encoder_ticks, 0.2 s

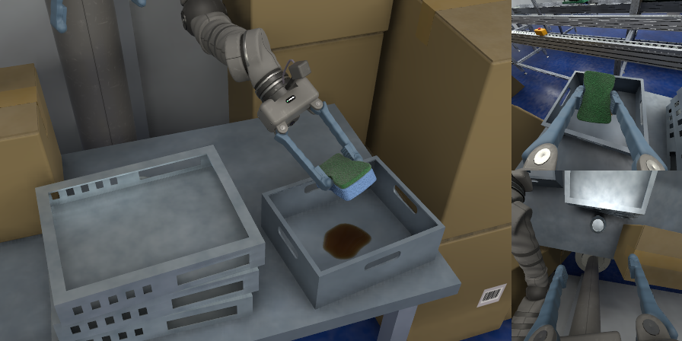R joints 109 39 -91 122 -108 112 -133, 397 -123 364, 0 0 -100, 0 -100 0, 124. L joints 27 -7 -19 83 -7 -65 32, 749 90 150, 87 7 -49, -5 -97 -23, 49. Camera 1221 -468 797, -58 47 -67, 63 78 0
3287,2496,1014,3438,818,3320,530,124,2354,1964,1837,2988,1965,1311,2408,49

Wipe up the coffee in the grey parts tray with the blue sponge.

3287,2497,1014,3438,818,3320,530,124,2508,1914,1872,2745,1921,1278,2445,47
